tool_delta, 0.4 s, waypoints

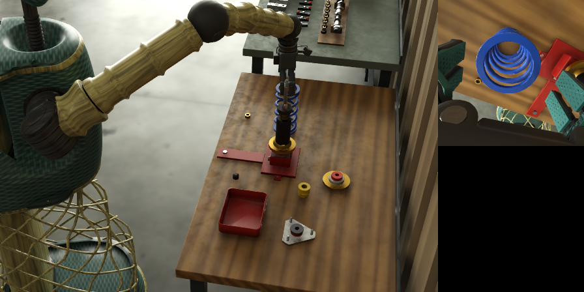R 237 1294 1952, 5 100 -1, -6 0 -100, 112. Base. Camera 1490, 0 63 78, 100 0 0

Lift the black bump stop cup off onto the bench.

R463553460498528513500 B500500500
